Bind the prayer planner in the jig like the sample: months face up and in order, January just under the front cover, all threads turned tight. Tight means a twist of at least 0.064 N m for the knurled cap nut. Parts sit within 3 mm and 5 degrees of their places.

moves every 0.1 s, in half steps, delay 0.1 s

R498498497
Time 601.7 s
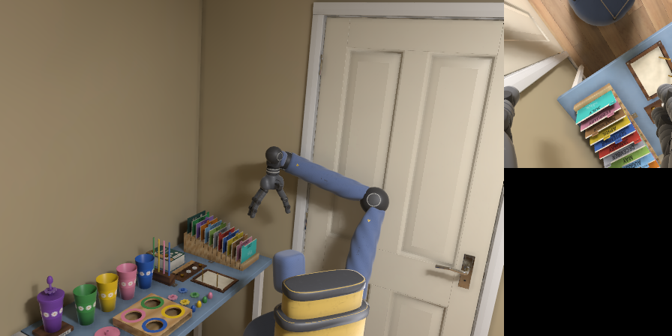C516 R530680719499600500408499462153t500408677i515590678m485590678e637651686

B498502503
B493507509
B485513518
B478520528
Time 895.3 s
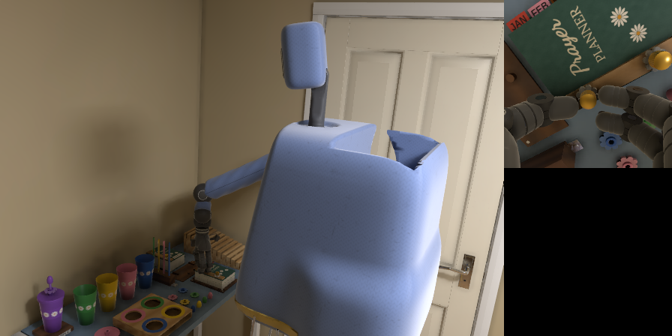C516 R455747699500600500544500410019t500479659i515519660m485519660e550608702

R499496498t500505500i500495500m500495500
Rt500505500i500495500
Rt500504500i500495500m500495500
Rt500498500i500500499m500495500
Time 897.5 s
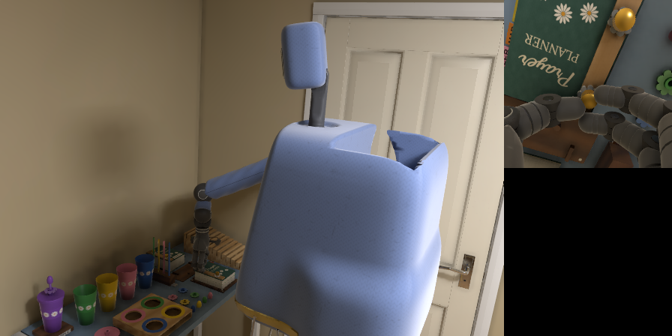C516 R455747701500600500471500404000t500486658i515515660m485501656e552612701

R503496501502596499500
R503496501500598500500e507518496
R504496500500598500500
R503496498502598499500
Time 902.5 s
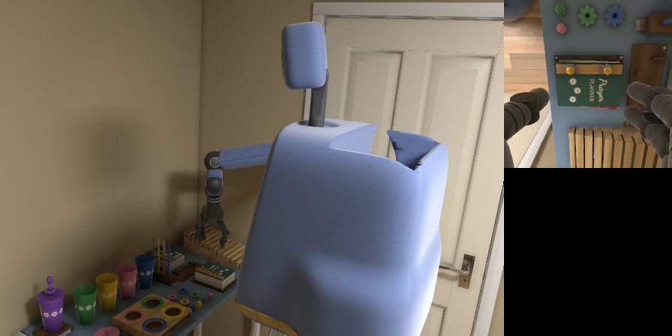C516 R467710697500600500416500555090t500443677i515555678m485555678e571598705

R502496496
hold
hold
hold
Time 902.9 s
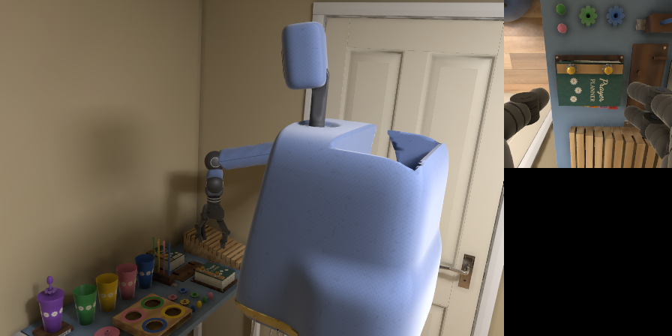C516 R467709696500600500416500555090t500443677i515555678m485555678e571598705

hold
hold
hold
hold
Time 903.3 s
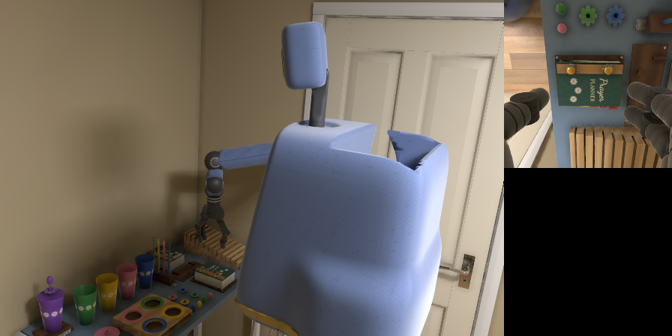C516 R467709696500600500416500555090t500443677i515555678m485555678e571598705

hold
hold
hold
hold
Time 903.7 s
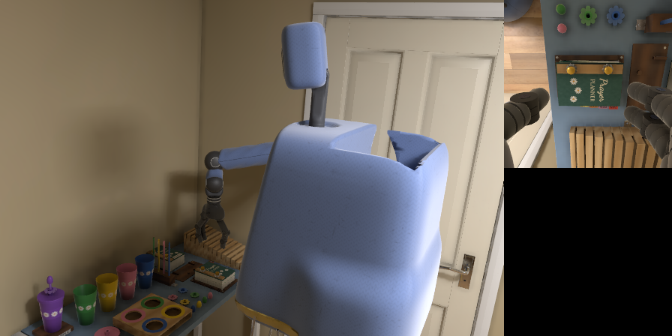C516 R467709696500600500416500555090t500443677i515555678m485555678e571598705

done
